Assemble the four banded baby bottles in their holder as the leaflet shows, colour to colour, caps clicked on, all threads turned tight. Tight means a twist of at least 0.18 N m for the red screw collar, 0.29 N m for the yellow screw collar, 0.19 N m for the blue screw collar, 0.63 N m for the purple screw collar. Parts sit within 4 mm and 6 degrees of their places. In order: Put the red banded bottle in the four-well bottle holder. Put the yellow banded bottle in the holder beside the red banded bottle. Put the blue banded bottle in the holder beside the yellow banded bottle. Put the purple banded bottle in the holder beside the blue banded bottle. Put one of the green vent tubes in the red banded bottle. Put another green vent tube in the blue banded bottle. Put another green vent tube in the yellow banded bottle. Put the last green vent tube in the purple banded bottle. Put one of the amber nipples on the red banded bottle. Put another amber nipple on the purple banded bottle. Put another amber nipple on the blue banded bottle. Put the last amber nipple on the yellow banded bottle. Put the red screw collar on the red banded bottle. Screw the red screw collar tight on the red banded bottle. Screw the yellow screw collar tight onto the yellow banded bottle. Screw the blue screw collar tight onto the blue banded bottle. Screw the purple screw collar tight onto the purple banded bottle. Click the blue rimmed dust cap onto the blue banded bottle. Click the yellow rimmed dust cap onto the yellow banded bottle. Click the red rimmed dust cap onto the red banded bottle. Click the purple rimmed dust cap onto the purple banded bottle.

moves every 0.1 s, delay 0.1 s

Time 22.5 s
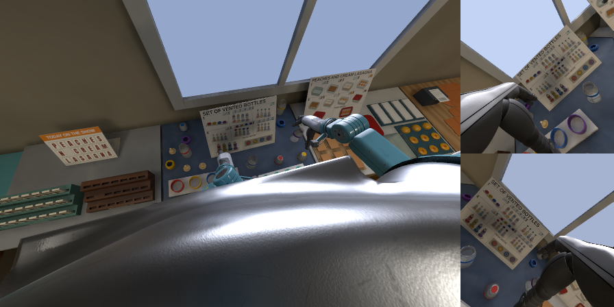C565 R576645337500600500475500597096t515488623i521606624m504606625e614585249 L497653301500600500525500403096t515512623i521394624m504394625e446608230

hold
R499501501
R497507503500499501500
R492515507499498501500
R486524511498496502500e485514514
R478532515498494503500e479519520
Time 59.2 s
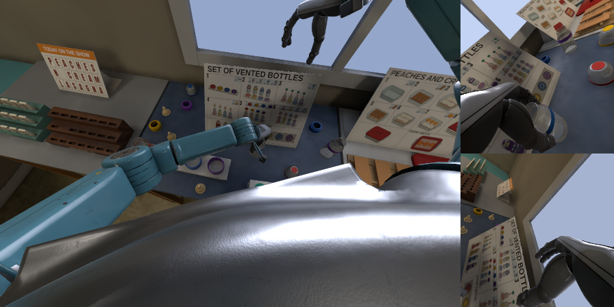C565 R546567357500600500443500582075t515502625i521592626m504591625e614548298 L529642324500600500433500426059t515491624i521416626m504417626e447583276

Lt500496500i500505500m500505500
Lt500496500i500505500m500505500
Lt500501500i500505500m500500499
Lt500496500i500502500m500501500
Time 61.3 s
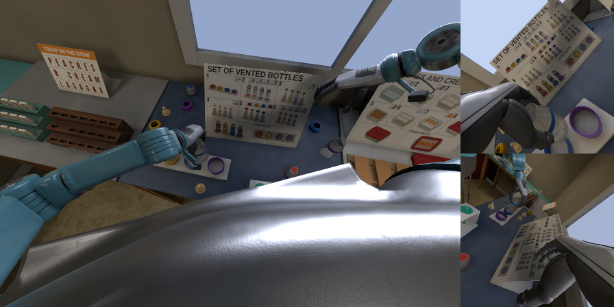C565 R583600336499600500407499537075t515502625i521592626m504591625e631526268 L469625312500600501473501404051t515487624i522422626m504422626e396581256

R536532480500482500500 L485512497500496501500
R537535479500482500500
R534535480500483499500
R529533483500486499500 L500500500
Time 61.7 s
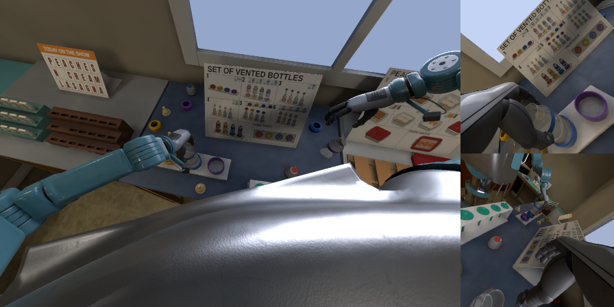C565 R598613327499600500401499513075t515502625i521592626m504591625e631528268 L461629310500600500480500402051t515487624i522422626m504422626e392581250

R520530488500489499500
R511526493500492499500
R505518498
R502508499
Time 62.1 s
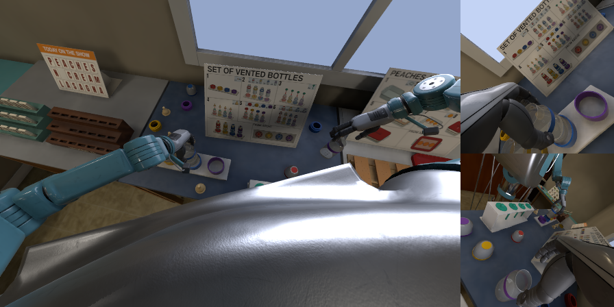C565 R607626322500600500400500496075t515502625i521592626m504591625e630534271 L461629310500600500479500402051t515487624i522422626m504422626e391581250

hold
R500500500500500500500
hold
hold
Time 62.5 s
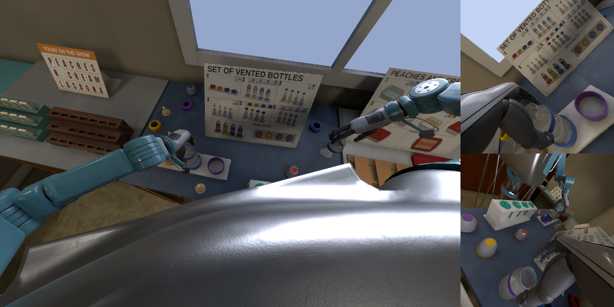C565 R608628322500600500400500495075t515502625i521592626m504591625e630536272 L461629310500600500479500402051t515487624i522422626m504422626e392581250

R499510501 L501512500
R500520501 L501523500
R500526500 L501525500
R500526500 L500518501
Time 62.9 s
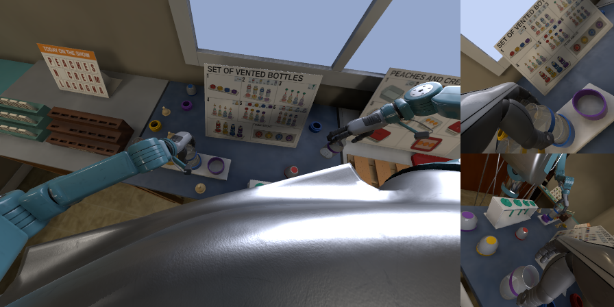C565 R608632322500600500400500495075t515502625i521592626m504591625e630539273 L462634310500600500479500402051t515487624i522422626m504422626e393582249

R500522500 L500510500
R500516500
R500508500
R500503500
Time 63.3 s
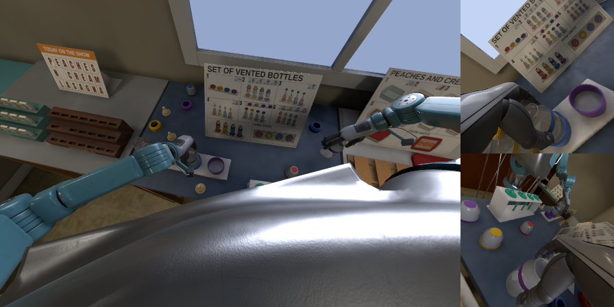C565 R608641322500600500400500495075t515502625i521592626m504591625e628545276 L462639310500600500479500402051t515487624i522422626m504422626e394584248

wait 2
Rt500502500i500499500m500497500 Lt501487499i499508499m501505499
Rt500504500i500496500m500495500 Lt500496500i500503500m500502500
Rm500495500 Lt500501500i500499500m500499500
Rt500504500i500496500m500495500 Lt500501500
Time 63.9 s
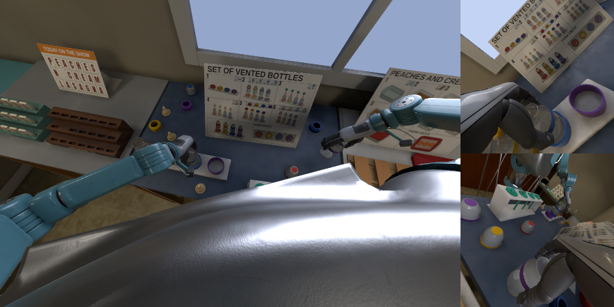C565 R608642322500600500400500495071t515503625i521590626m504589625e628546276 L462639310500600500479500402052t515488625i521422626m504422626e394584248

Rt500504500i500496500m500495500 Lt500501500i500498500m500498500
Rt500504500i500496500m500495500 Lt500502500i500498500m500497500
Rt500504500i500496500m500495500 Lt500505500i500493500m500493500
Rt500504500i500496500m500495500 Lt500506500i500492500m500492500
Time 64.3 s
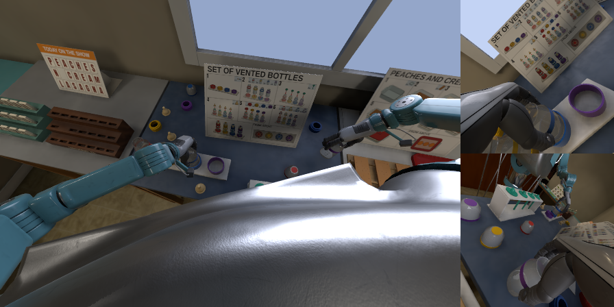C565 R608642322500600500400500495061t515508625i521585626m504583625e628546276 L462639310500600500479500402056t515490625i522419626m504419626e394584248

Rt500504500i500496500m500495500 Lt500504500
Rt500499500i500495500m501500500
Ri500495500m500501500
Ri500495500
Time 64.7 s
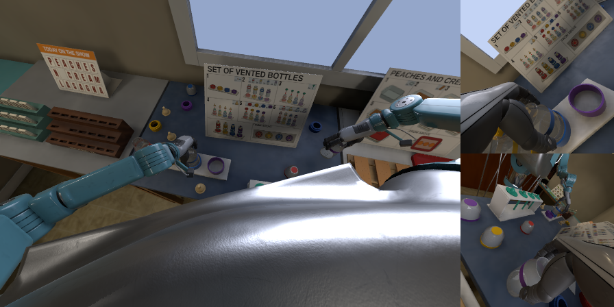C565 R608642322500600500400500495054t516510625i521580626m504579625e628546276 L462639310500600500479500402069t515495625i522412626m504412626e394584248

Rt500504500i500499500m500498500
Rt500511499i500496499m500496499 Lt500499500
Rt501517499i500492499m500495499
Rt501517498i500490498m500495499
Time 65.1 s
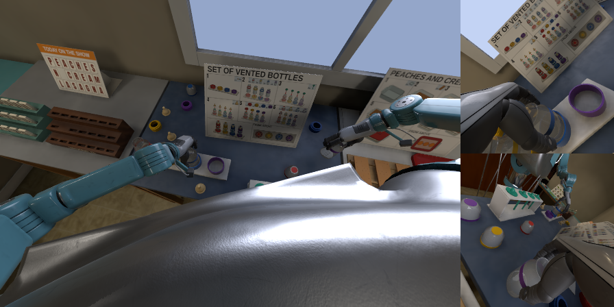C565 R608642322500600500400500495053t515510625i521578626m504579625e628546276 L462639310500600500479500402069t515495625i522412626m504411626e394584248

R499498500t501517498i500489498m500493499 L500497500
R496485502500502500500i499488498 L500484500
R492470505500505500500 L501469501e494488510
R482460511500510500500 L507460506
